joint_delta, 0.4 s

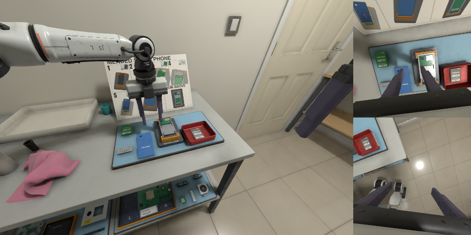R joints -20 136 41 101 -46 93 -143, 391 -281 218, 0 0 -100, 0 -100 0, 128. L joints 120 31 -117 83 -63 83 -108, 519 188 84, 0 0 -100, 47 -88 1, 54. Torso joints 213. Base. Head 11 37. Camera 155 17 395, 78 15 -61, 19 -98 0

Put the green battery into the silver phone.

R500501500499500501500500 L524623469536467520418500 B500500500
